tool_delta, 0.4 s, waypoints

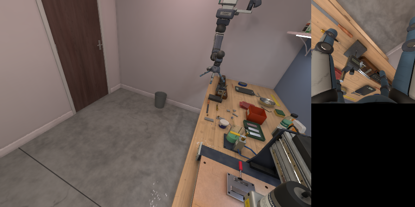R 623 484 1242, 0 100 0, 41 0 91, 150, tips 0 -86 147, 115 0 129, 0 86 147, -115 0 129. Base. Camera 1503, 5 56 83, 100 -10 0

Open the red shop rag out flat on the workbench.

R499498499500500500500t500500500i499500500r500500500 B510422573
